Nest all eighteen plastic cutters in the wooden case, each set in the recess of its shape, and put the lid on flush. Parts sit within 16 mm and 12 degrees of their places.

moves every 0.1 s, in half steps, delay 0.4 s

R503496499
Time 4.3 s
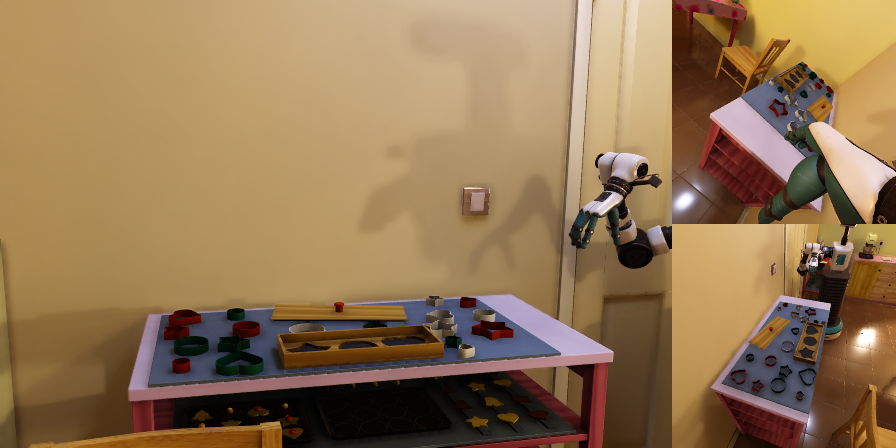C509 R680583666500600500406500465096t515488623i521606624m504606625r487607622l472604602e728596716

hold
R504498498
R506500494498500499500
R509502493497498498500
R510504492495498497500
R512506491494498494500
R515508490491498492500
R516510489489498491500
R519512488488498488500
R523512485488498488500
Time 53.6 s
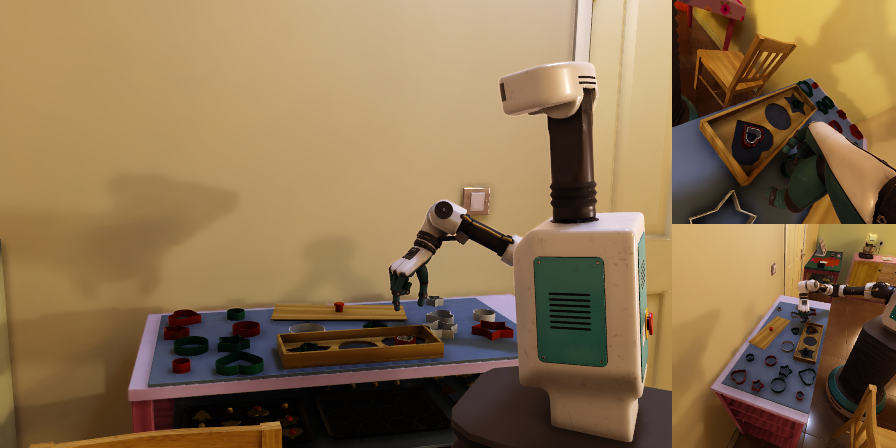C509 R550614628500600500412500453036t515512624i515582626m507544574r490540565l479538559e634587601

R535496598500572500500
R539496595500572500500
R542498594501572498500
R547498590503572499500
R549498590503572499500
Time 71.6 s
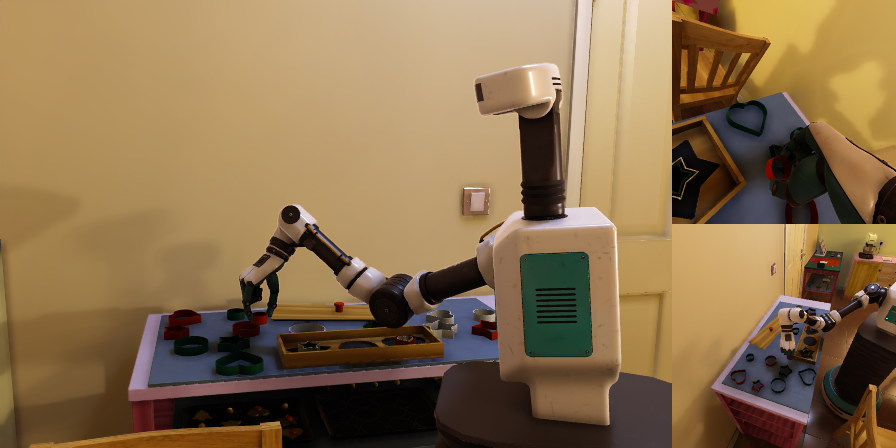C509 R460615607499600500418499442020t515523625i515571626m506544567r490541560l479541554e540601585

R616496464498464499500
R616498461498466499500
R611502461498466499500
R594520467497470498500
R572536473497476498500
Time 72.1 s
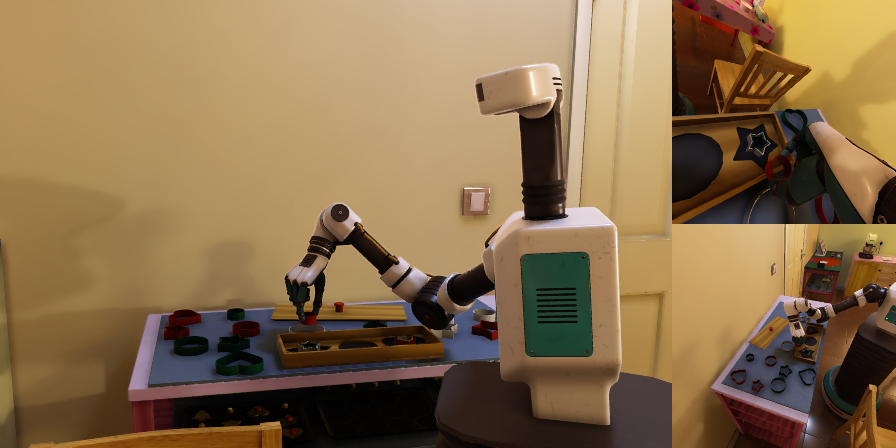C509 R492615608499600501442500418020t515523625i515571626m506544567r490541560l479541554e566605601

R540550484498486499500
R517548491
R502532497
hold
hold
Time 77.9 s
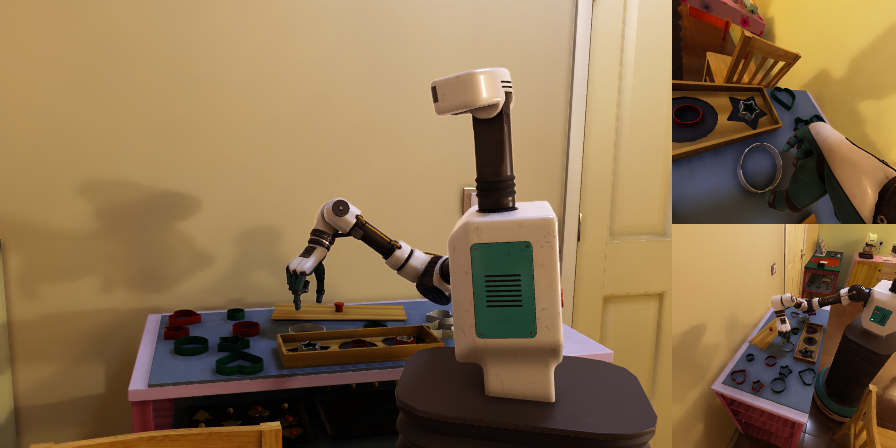C509 R487614631501600500434500425040t515509625i515584626m506543574r490540566l478539560e568600628

R406498561502562501500
R405498562502564501500
R404498564503564499500
R408498562504562500500
R416506555504558500500
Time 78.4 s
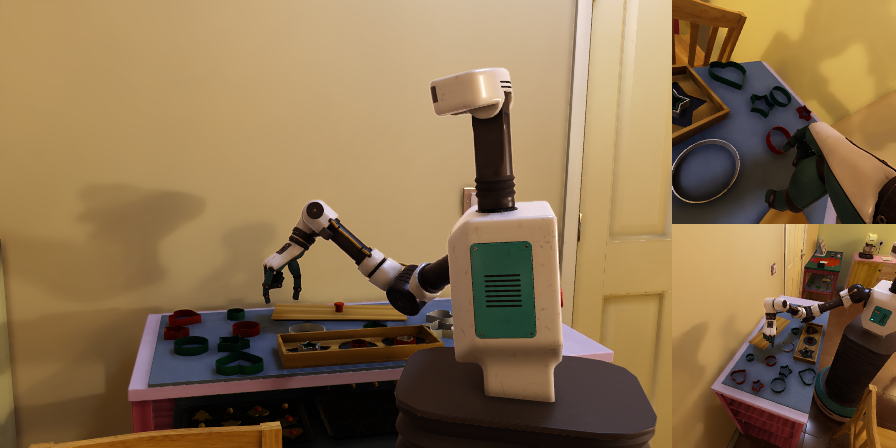C509 R468615644501600499409500460040t515509625i515584626m506543574r490540566l478539560e548604620

R428516548503552502500
R450530533503538502500
R473538519504522500500
R491534507504510500500
hold
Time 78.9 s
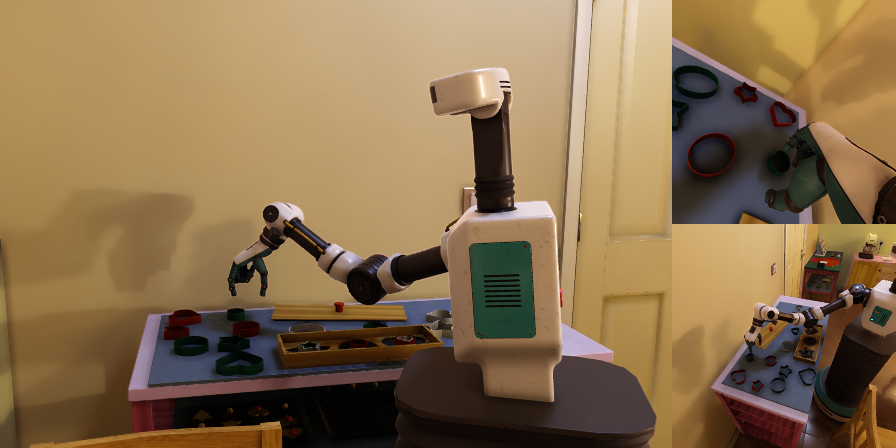C509 R445616659501600499401501510040t515509625i515584626m506543574r490540566l478539560e525593609

hold
hold
hold
R502502497
R502510497499500502500
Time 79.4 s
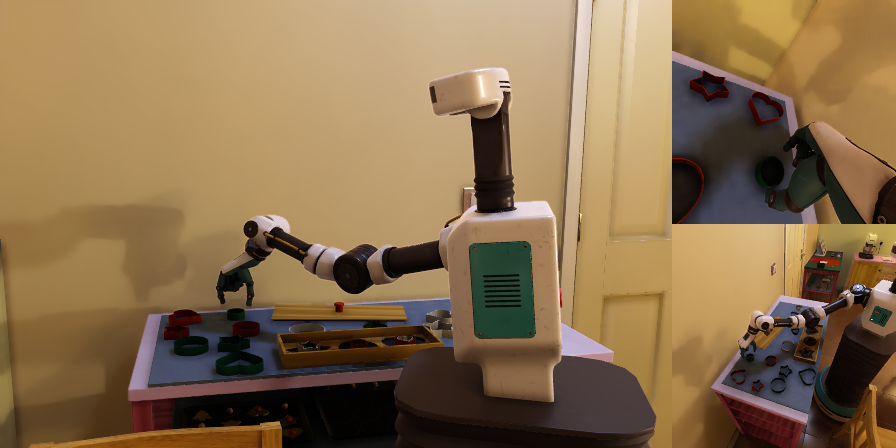C509 R437624664500600500404500528040t515509625i515584626m506543574r490540566l478539560e519587605

R502520497
R504524498
R504520498
R503516495
hold
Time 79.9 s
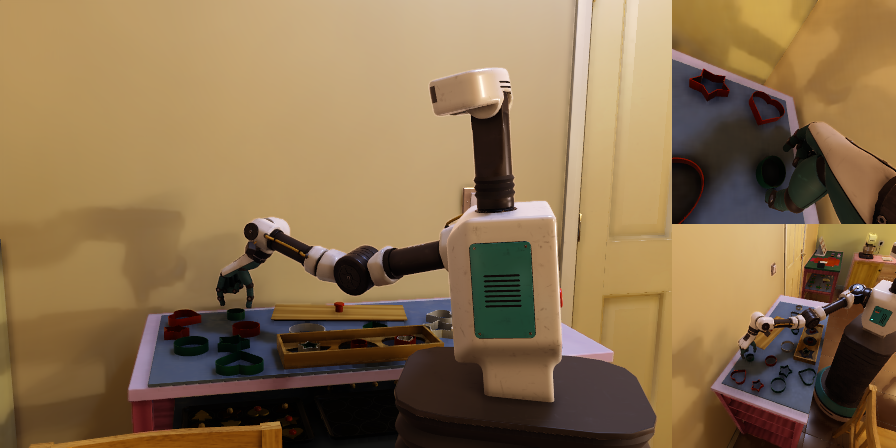C509 R437624664500600500404500528040t515509625i515584626m506543574r490540566l478539560e519588605

hold
R504494498500500500500
R504496498
hold
R502496497
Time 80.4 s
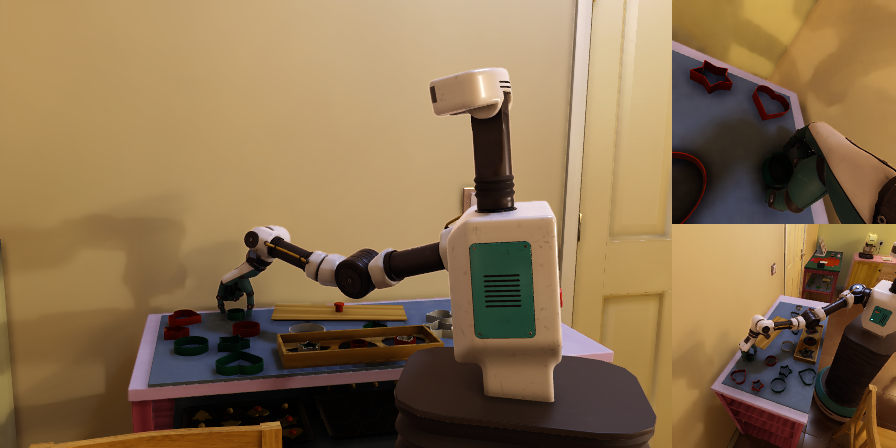C509 R437630664500600500404500528040t515509625i515584626m506543574r490540566l478539560e520590605

hold
Rt500511500i500489500
hold
Rt500510500i500490500
Rt500498500i500498500
Rt500502499i500494499m500500499r500500499l500500499
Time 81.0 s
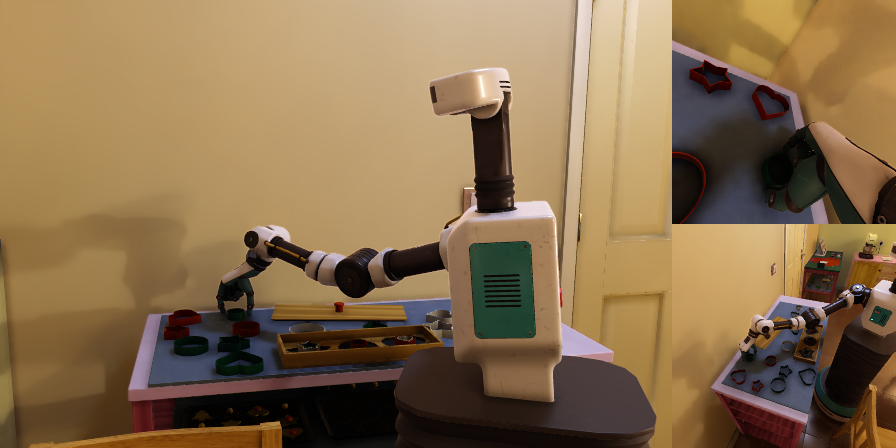C509 R437630664500600499404500528040t515509625i515584626m506543574r490540566l478539560e519589605

Rt501503499i501493499m500500497r500500497l501500497
R502486497t501507499i501493499
R502468497m500500497r500500497l501500497
R503450495i500494499m500500497r500500497l500500498
R506442494m500500497l500501498
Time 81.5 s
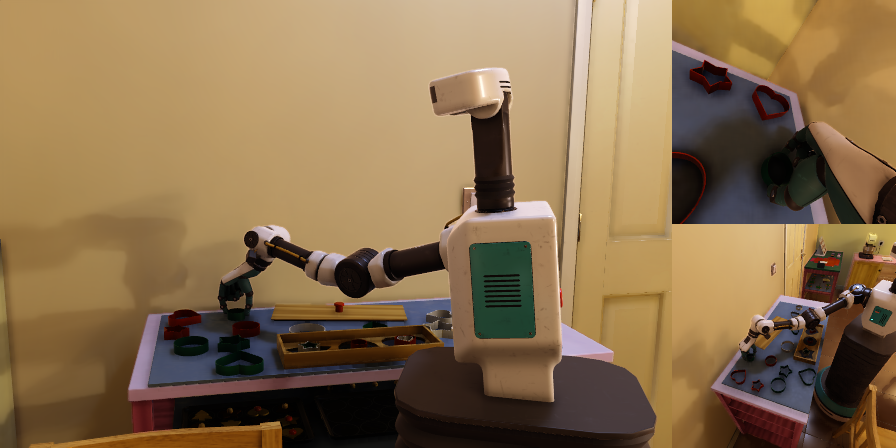C509 R437630664500600499404500528029t515515624i515575626m506543573r490540565l478539559e519589605

R512440488501504498500m500500497r499501498l500501498
R523444477501514498500
R533458464500518500500
R536478459500520500500
R528490468500514500500
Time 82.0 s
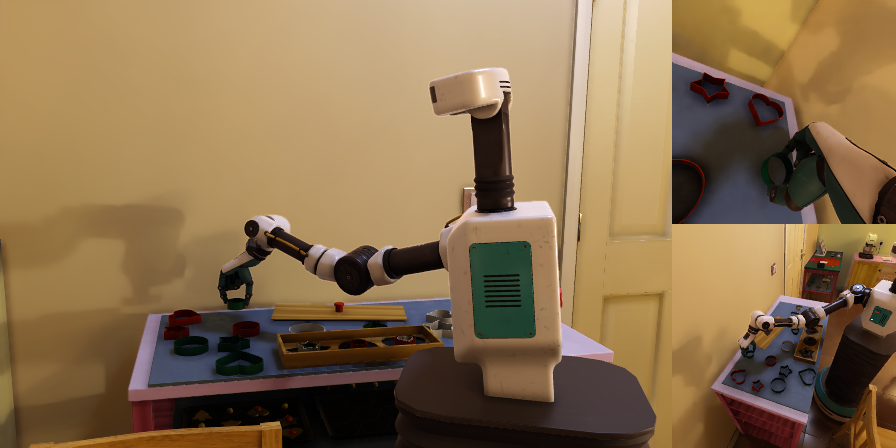C509 R437623664500600500404500528028t515516624i515574625m506544569r491540561l479539555e519588605

R516496481
hold
hold
hold
hold
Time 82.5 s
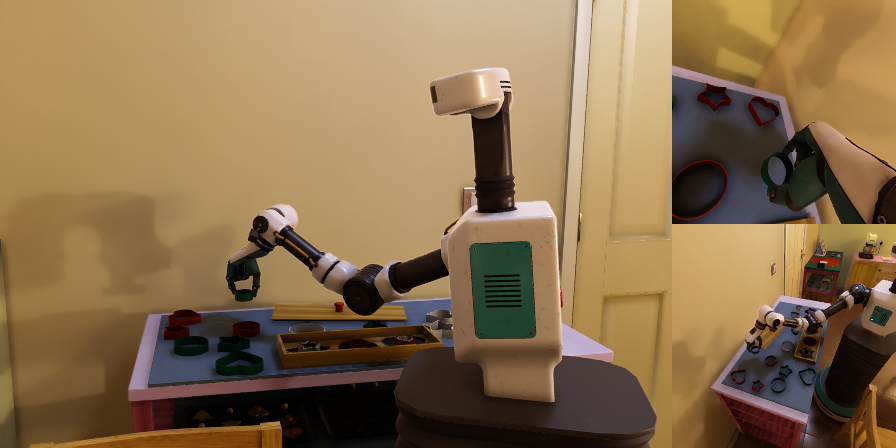C509 R444615656500600500409500541028t515516624i515574625m506544567r490541560l479540554e524599604

B494503500
Rt499506499r500501499l500501499 B484508500
B472515500
R509488489502502501500 B462520500
B453525500
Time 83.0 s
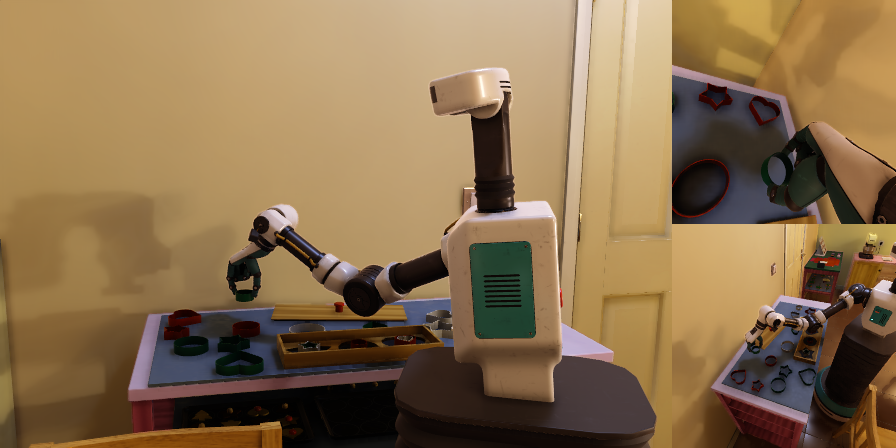C509 R444615656500600500409500541028t515516624i515574625m506544567r490541560l479540554e524600604

B447528500
B443530500
B442530500
B443530500
B445529500
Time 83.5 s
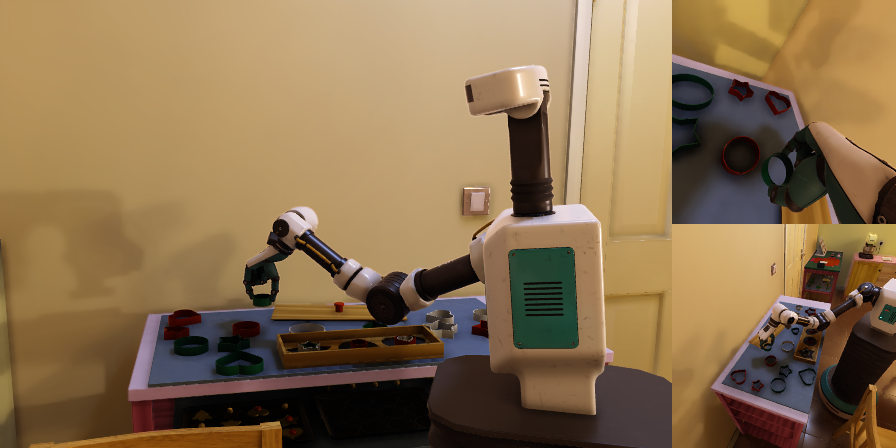C509 R457614644500600500409500542028t514516624i515574625m506544567r490542559l478541553e537600592

R501496498 B451526500
B459522500
B468517500
B480511500
B491505500
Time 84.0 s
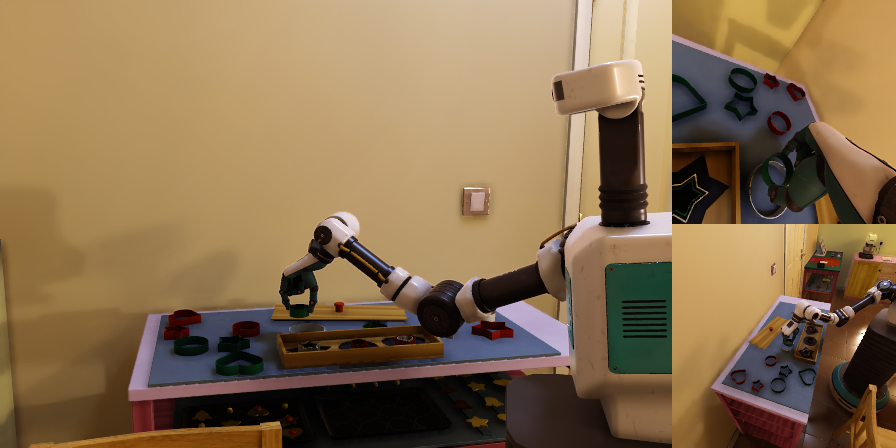C509 R484614619500600500409500542028t514515624i515574625m506544567r490542559l478541553e562600569

hold
hold
R499496497t501506500
hold
hold
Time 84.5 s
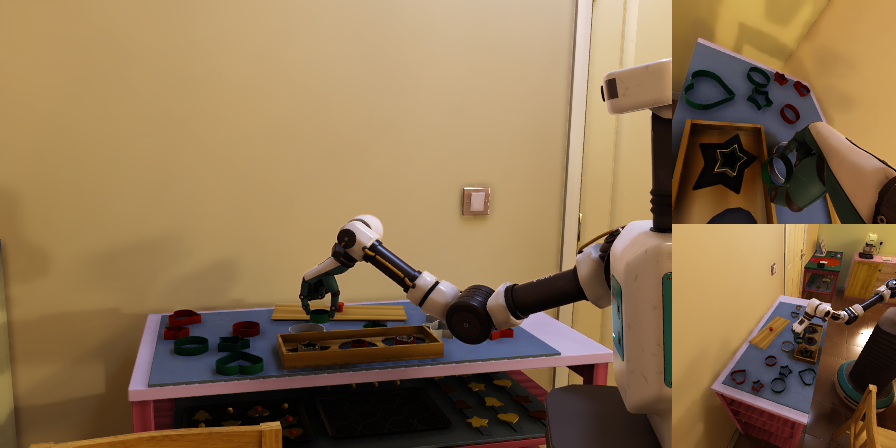C509 R495614610500600500409500542028t514515624i515574625m506544567r490542559l478541553e574600557

hold
hold
hold
hold
hold
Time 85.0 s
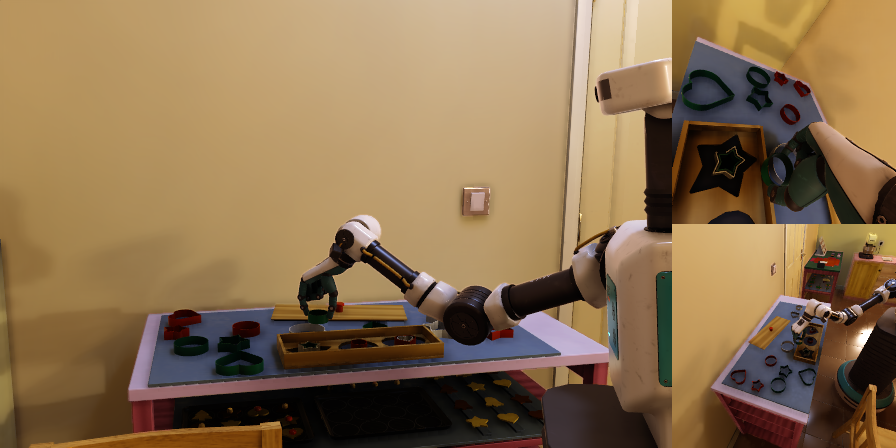C509 R494615610500600500409500542028t515515624i515574625m506544567r490542559l478541553e574600557

R524496486500510500500
R546496476500522500500
R571498466500532500500
R581496462500538500500
R586504460500540500500
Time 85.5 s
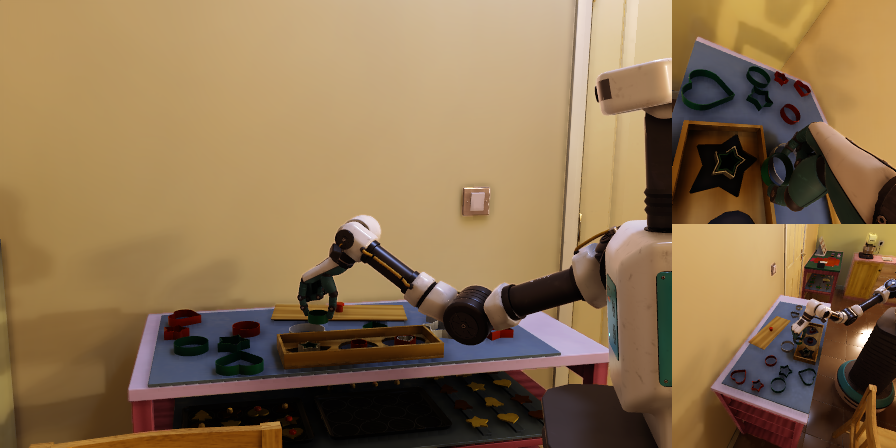C509 R494615610500600500409500542028t515515624i515574625m506544567r490542559l478541553e574600557

R581514462498538499500
R558530472498530499500
R536538482498520499500
R515530490
hold
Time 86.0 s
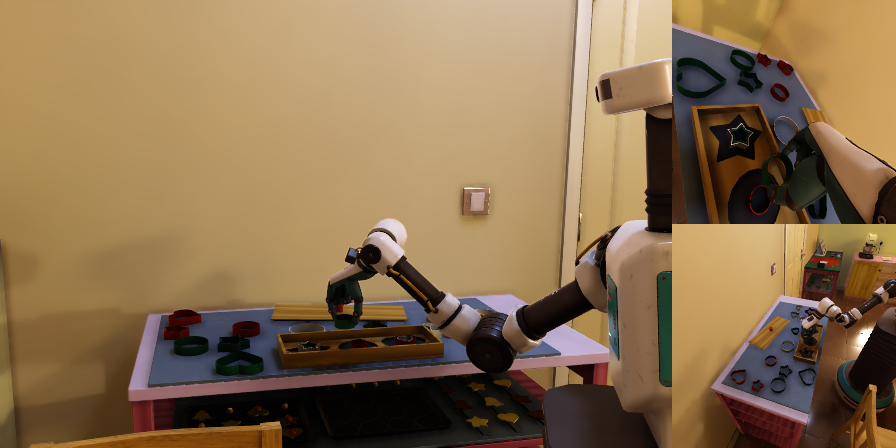C509 R509615603499600501423499563028t515515624i515574625m506544567r490542559l478541553e585614556

hold
hold
hold
R501498498
R500500500500502500500
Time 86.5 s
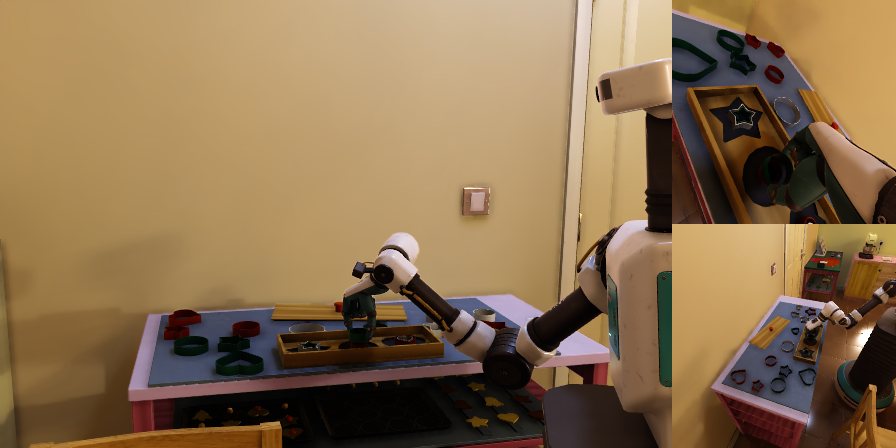C509 R518622599500600500433500574028t515515624i515574625m506544567r490542559l478541553e593621553

R500504500
R501506498
R502508497
R502508497
R501508498
R501508498
R501508498
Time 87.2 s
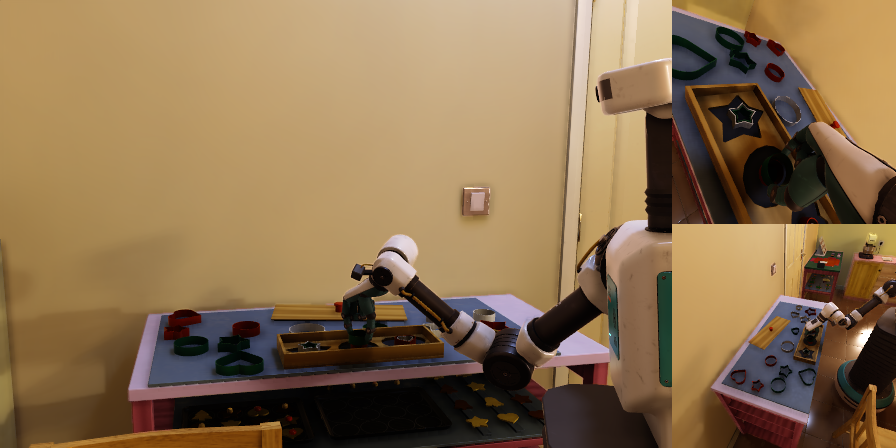C509 R518624599500600499434500575028t515515624i515574625m506544567r490542559l478541553e593621553

R502510497
R501510498
R501508498
hold
hold
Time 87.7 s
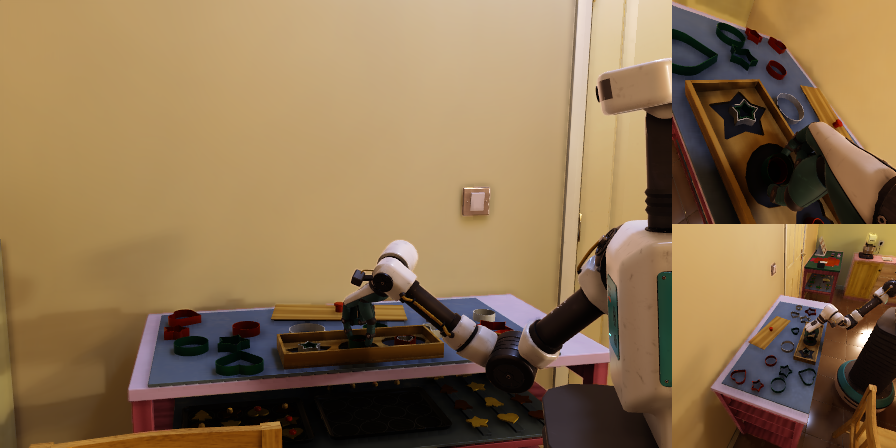C509 R518627599500600499434500575028t515515624i515574625m506544567r490542559l478541553e594623553

hold
Rt500504500i500496500
R502494497t500501500i500499500
R502492497t500498500i500501500
R501486498t500496500i500504500
R501468498t500494500i500508500m500500501r500500501l500500501
R501450498502502501500t500490500i500513500m500500504r500499503
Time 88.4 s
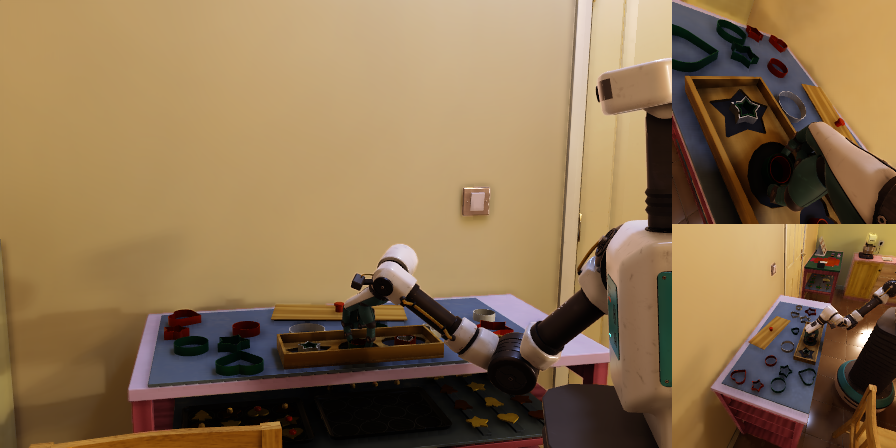C509 R518629599500600499434500575029t515515625i515574626m506544567r490542559l478541553e595623552

R503438506502512501500t500493500m500500505r500499505l500500502
R506438517500526500500m500500505r500499505l501498503
R512452535500546500500r500499503l501498503
R516468547500560500500m500500502r500500502l501499503
R519484555501568498500l500500502
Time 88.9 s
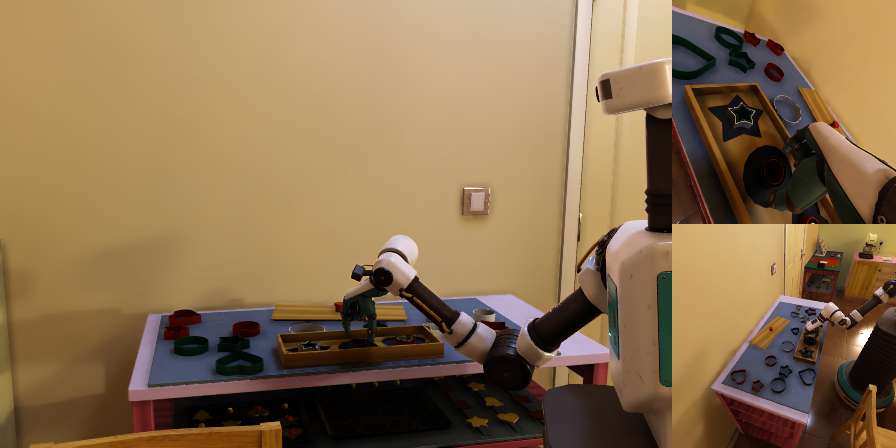C509 R518622600500600500434500576043t514506625i515586626m506543569r490541561l478541554e593622553

R519490558501570498500m500500501l500500502
R520496561500570500500
R520496561502570501500
R522496562503570499500
R519498558503570499500
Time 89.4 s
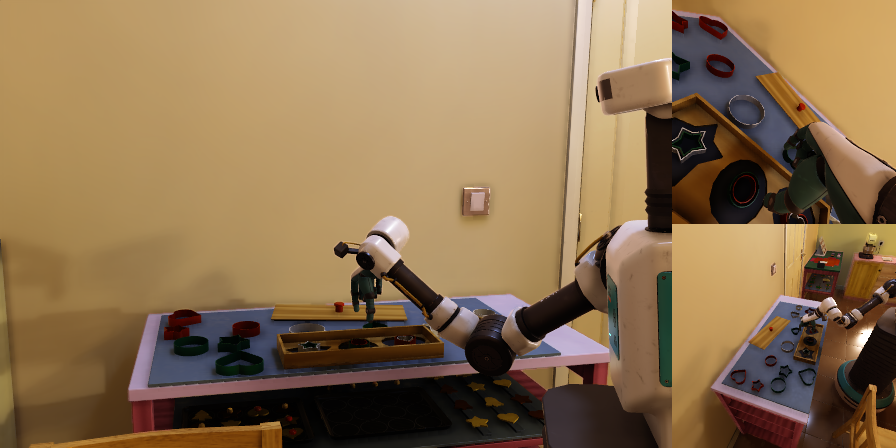C509 R521614610500600500474500596047t515504625i515589626m506543574r490540566l479539558e584614554

R519506555500568500500
R517516550500564500500
R514530536500550500500
R509540519503530499500
R506532506503514499500
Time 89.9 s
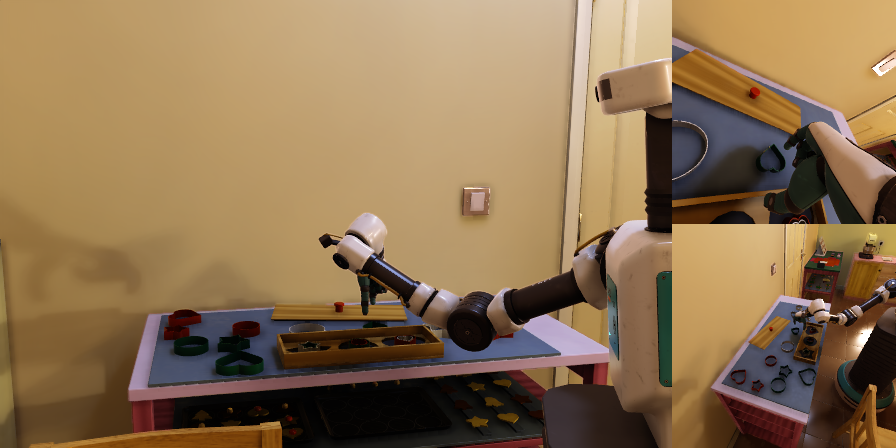C509 R525614625500600500527500596047t515504625i515589626m506543574r490540566l479539559e575603557

hold
hold
R502496497
hold
hold
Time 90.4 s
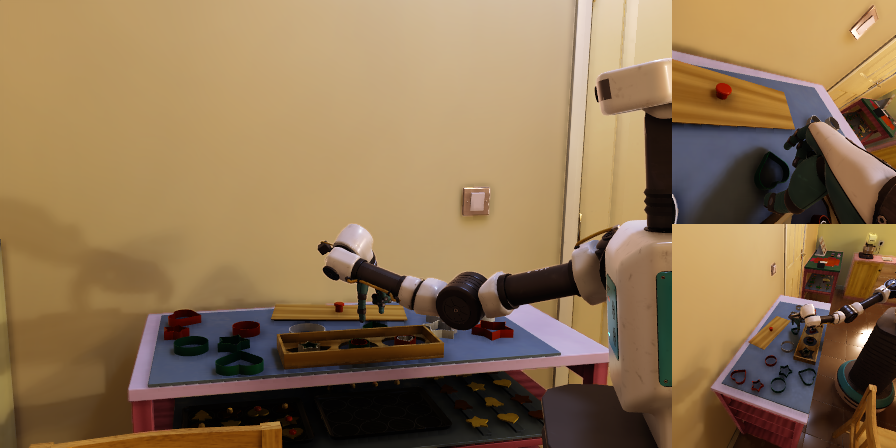C509 R527622633500600500560499580047t515504625i515589626m506543574r490540566l479539559e570592558

R503502499499500502500
R503510499
R504522498497500501500
R502528497
R502528497
R502520497
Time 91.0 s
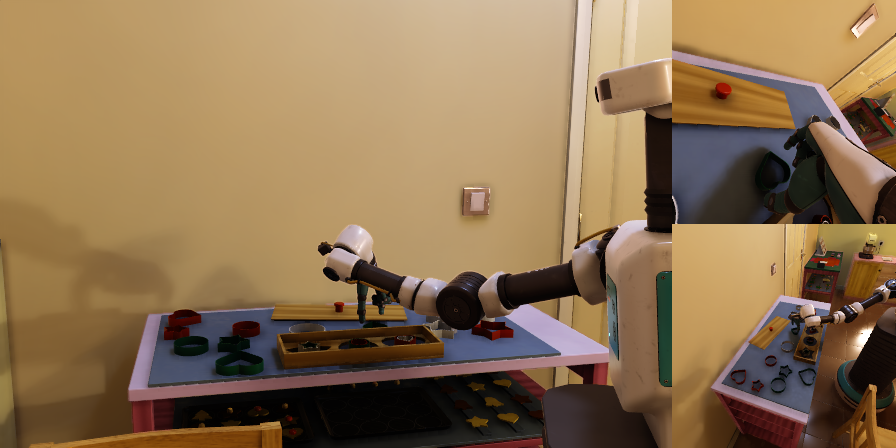C509 R527623633500600501560500580047t515504625i515589626m506543574r490540566l479539559e570592558

R504510498
hold
hold
hold
hold
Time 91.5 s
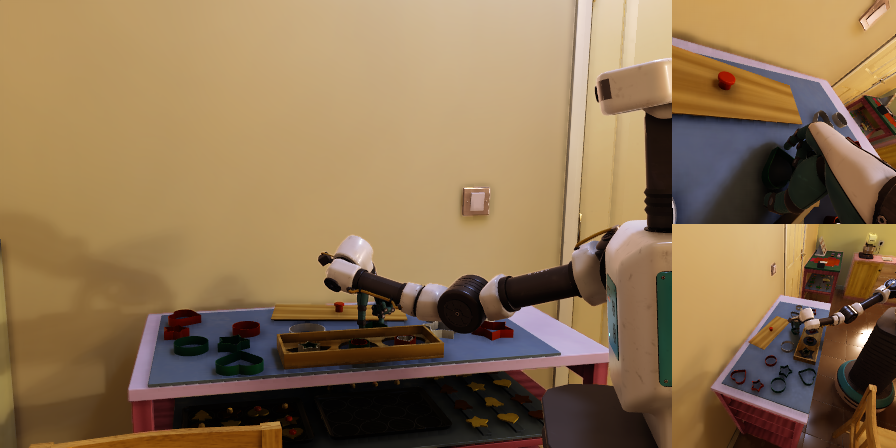C509 R527630633500600499560501580047t515504625i515589626m506543574r490540566l479539559e571594558

hold
hold
R503494495
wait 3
Rt500505500i500495500
Rt500511500i500489500
Rt500511500i500489500
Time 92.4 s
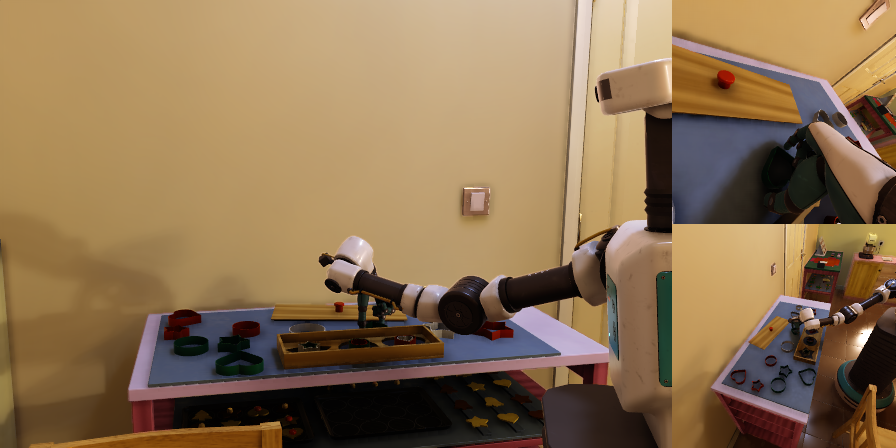C509 R528630633500600499560501580047t515504625i515589626m506543574r490540566l479539559e571595558

Rt501500500i500499500
Rt501504500i501496500m500500498r500500499l500500499
Rm500500497r500500497l501500497
R502492497t500506499i501495499m500500497
R502474497t500506499i500494499m500500497r500500497l501500497
R502452497502498501500m500500497r500500497
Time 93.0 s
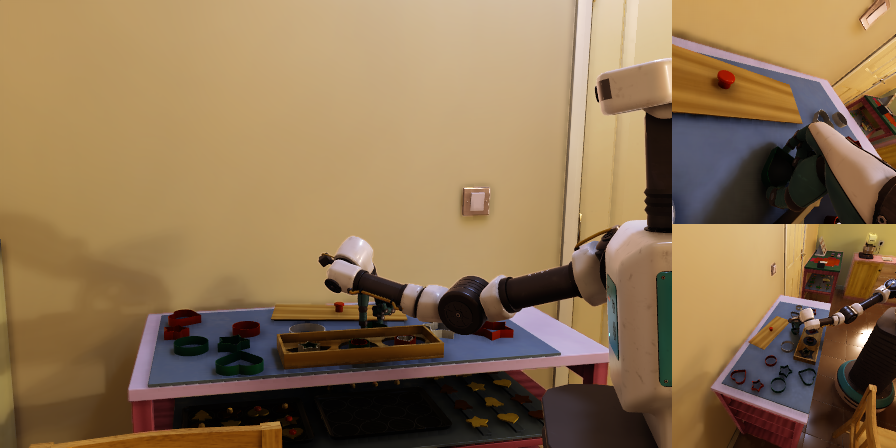C509 R528630633500600499560501580036t515511625i515581626m506543574r490540566l479539559e571595558

R503438495502492501500m500500497l500501498
R504440489500482500500m500500497r500501498
R505454484500464500500
R504468481500444500500
R505480475501434498500
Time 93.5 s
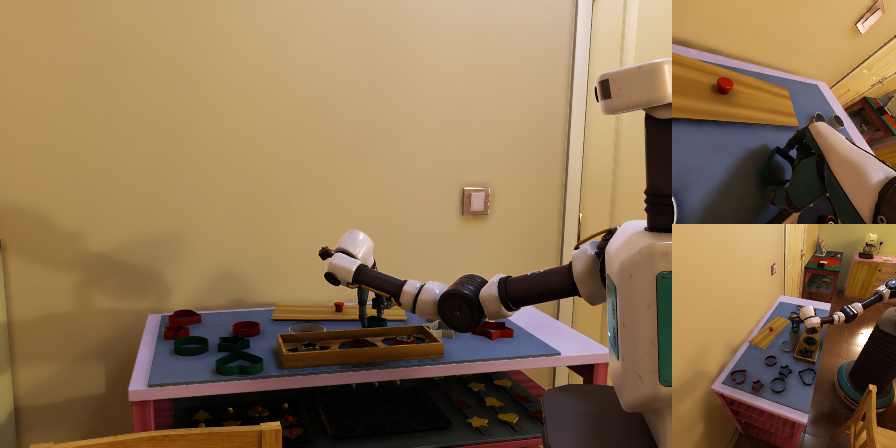C509 R528624633499600500559501580034t515513624i515579625m506543569r490540561l479539555e571594558

R505484473500430500500
R504488470500432500500
R504490470500432500500
R504494470500430500500
R504496470500430500500
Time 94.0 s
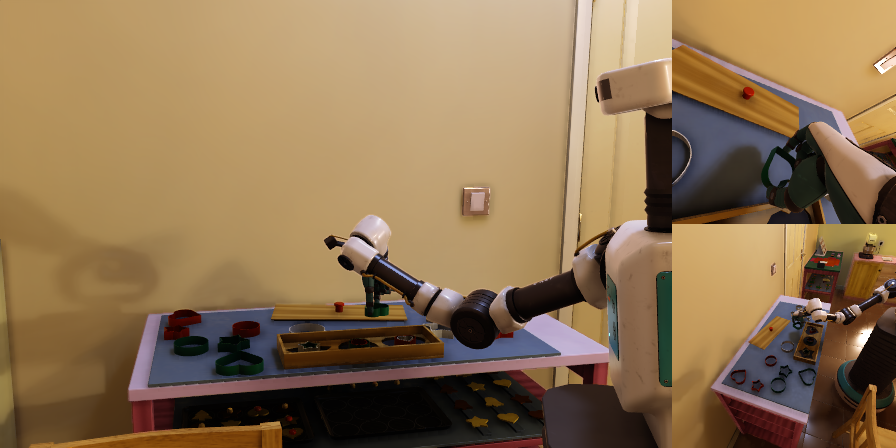C509 R528616629500600500523500597034t515513624i515579625m506543567r490541560l479540554e578602560

R505496468500432500500
R507494469500432500500
R510494471499432502500
R514496473499430502500
R516496472499430502500
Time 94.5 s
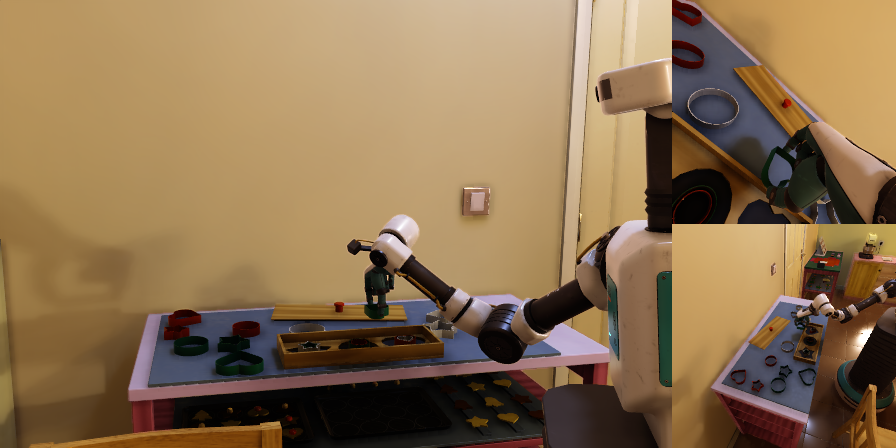C509 R529615622500600500465500594034t515513624i515579625m506543567r490541560l479540554e593612565

R517496475500432500500
R519496476500432500500
R519496479497432501500
R523494481497432501500
R525494485497432501500
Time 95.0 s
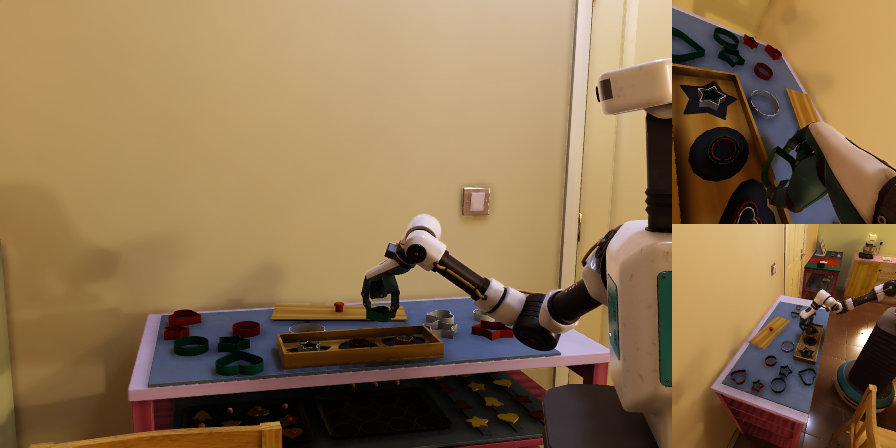C509 R532615615500600501419500558034t515513624i515579625m506543567r490541560l479540554e614609576

R526494487499432502500
R527496490499432502500
R527498490499432502500
R527498490500430500500
R528500488500430500500
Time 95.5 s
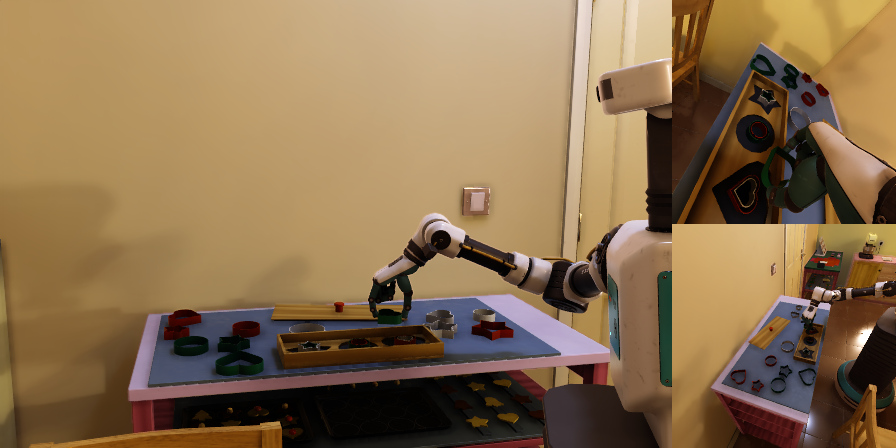C509 R537615610501600501400501503034t515513624i515579625m506543567r490541560l479540554e633593587

R526504487500430500500
R525508489500432500500
R521514489500434500500
R517522491500446500500
R511528493501462498500
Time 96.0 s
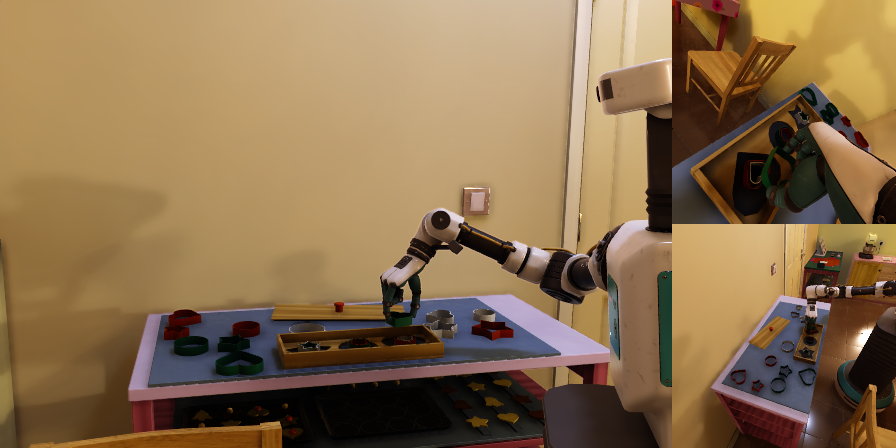C509 R543616608500600501415500447034t515513624i515579625m506543567r490541560l479540554e632588589

R508520495501480498500
hold
hold
hold
R500498496
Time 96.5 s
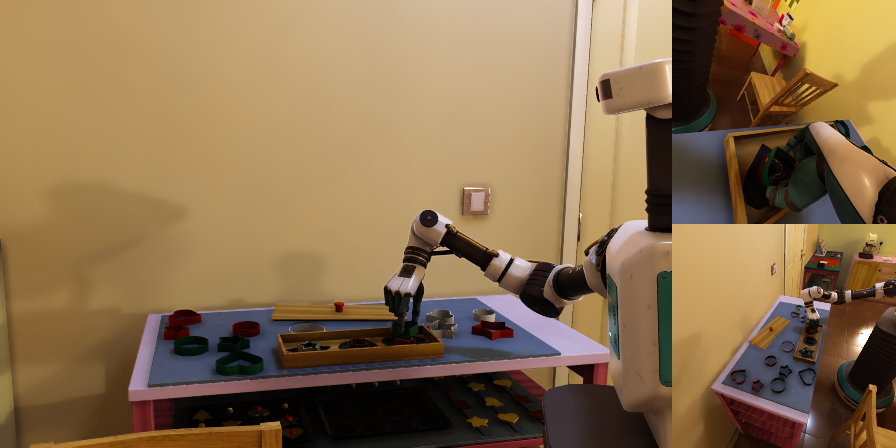C509 R547622607499600500447500415034t515513624i515579625m506543567r490541560l479540554e621594586

hold
R500502496500502500500
R502504497
R502508497
R501508498
R501510498
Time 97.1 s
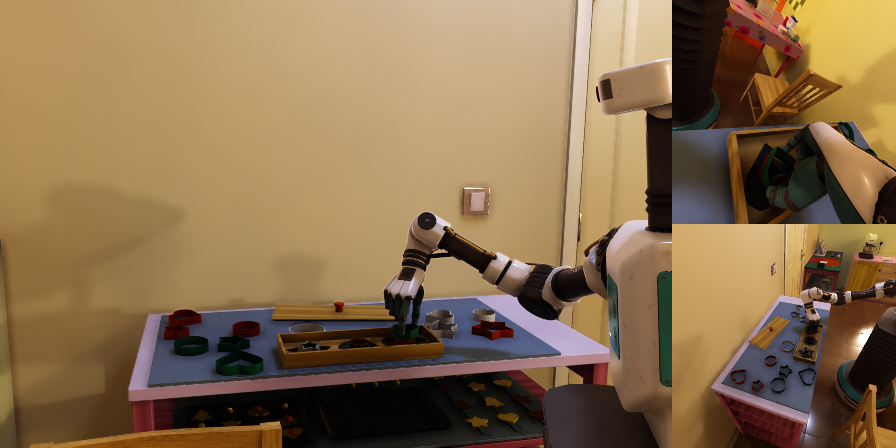C509 R547622606500600500448500415034t515513624i515579625m506543567r490541560l479540554e619595585

R501510498
R502510497
R502508497
R502508497
R502508497
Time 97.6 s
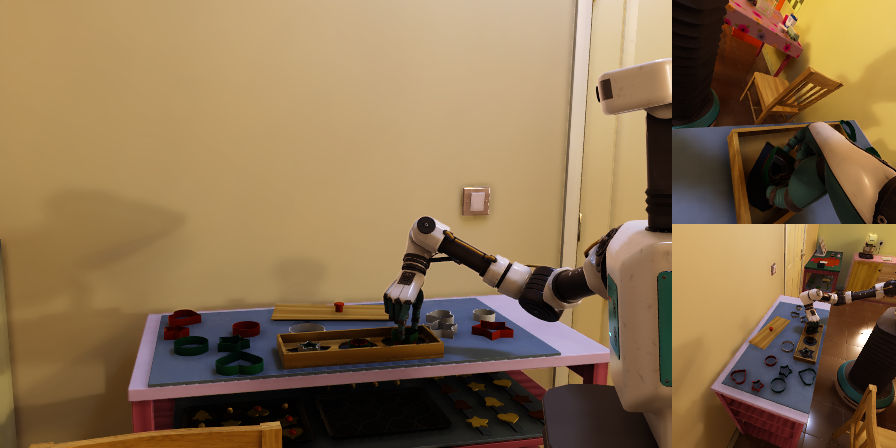C509 R547625606500600500448500415034t515513624i515579625m506543567r490541560l479540554e620596585

R502506497
hold
hold
hold
R501494498t500503500i501496500
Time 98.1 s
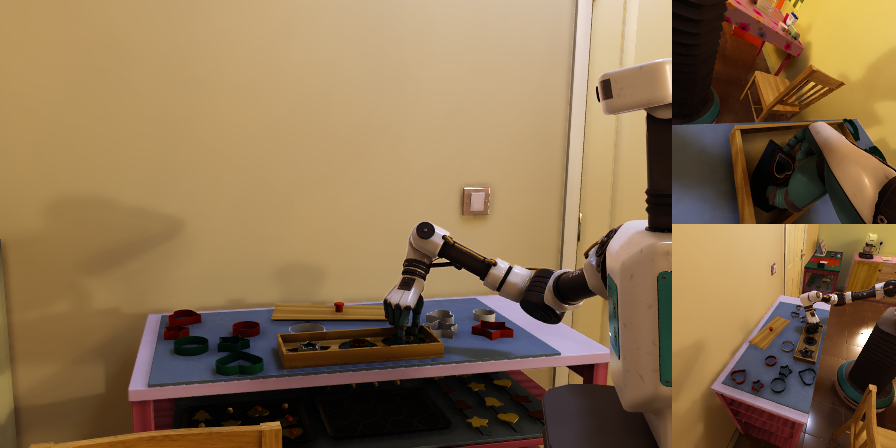C509 R547628606500600500447500415034t515513624i515579625m506543567r490541560l479540554e620597584

Rt500501500i500499500
R501492498t500498500i500502500
R502488497t500496500i500504500
R502472497t500492500i500508500m500500501r500500501l500500501
R503456499t500492500i500509500m500500504r500500502l500499502
R503444502500502500500t500495500i500506500m500500506r500500503l500498503
R505442512500508500500m500500505r500500503
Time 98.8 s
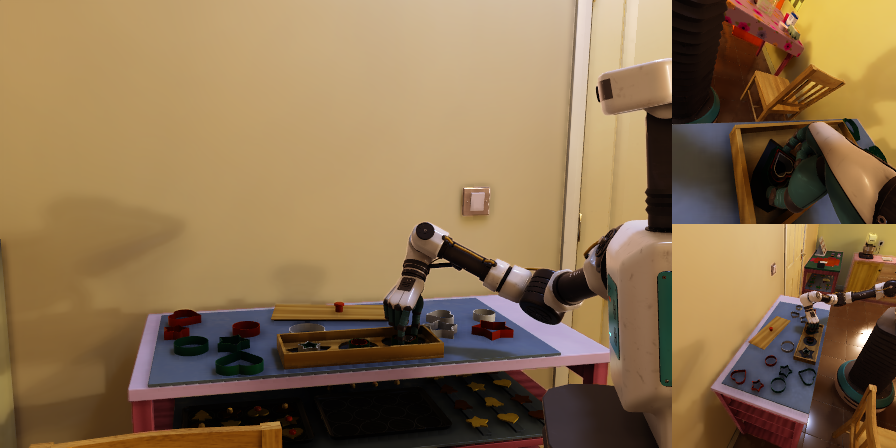C509 R547628606500600500447500415035t515512624i515580625m506543567r490541560l479540554e620597584

R511448537500524500500m500500503l500500502
R518460564500540500500m500500502r500500502
R524476581500550500500r500500502l501500502
R525490584500550500500
R521496571500540500500r500499501l500500501
